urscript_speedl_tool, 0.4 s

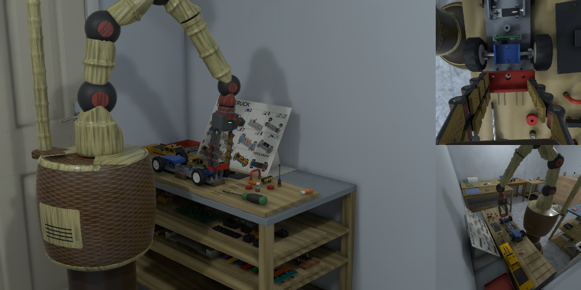R 1 585 2075, -12 99 -1, 72 10 68, 59. Camera 697, 0 25 97, 100 1 0

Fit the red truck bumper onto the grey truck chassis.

speedl(in_tool([0.004, -0.006, 0.007, -0.01, -0.01, 0.00]), a=5)
rq_move(160)
